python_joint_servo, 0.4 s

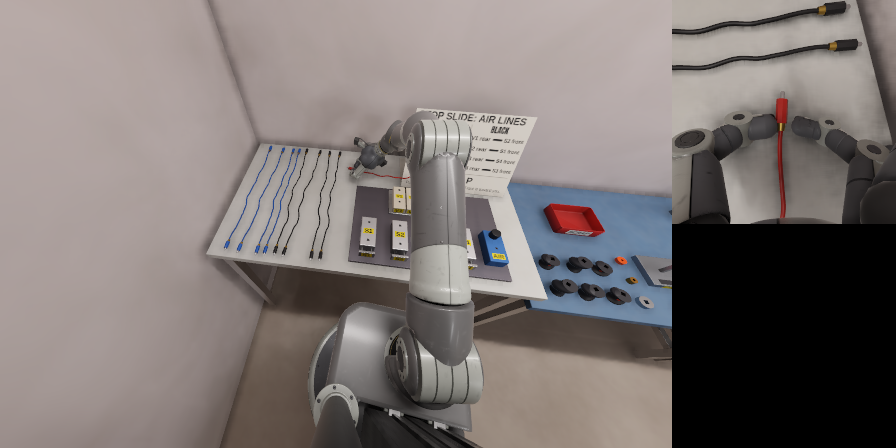R joints -11 56 -3 72 35 56 -31, 771 258 828, 16 56 -82, 98 -15 8, 14, tips 0 -19 157, 30 124 157, 0 18 160, -30 125 157. Torso joints 691. Base. Head 13 57. Camera 8 172 1547, 53 12 -84, 22 -98 0
arm.servo_j([-0.186, 0.970, -0.054, 1.261, 0.609, 0.969, -0.547])
arm.gripper.move(0.014)
arm.move_thumb(0.000, -0.019, 0.157)
arm.move_index(0.030, 0.124, 0.157)
arm.move_middle(0.000, 0.018, 0.160)
arm.move_ring(-0.030, 0.125, 0.157)
torso.move(0.691)
base.move(0.000, 0.000, 0.000)
head.move(0.220, 0.997)

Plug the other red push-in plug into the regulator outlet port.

arm.servo_j([-0.186, 0.972, -0.054, 1.258, 0.608, 0.973, -0.545])
arm.gripper.move(0.003)
arm.move_thumb(0.000, -0.015, 0.158)
arm.move_middle(0.000, 0.010, 0.160)
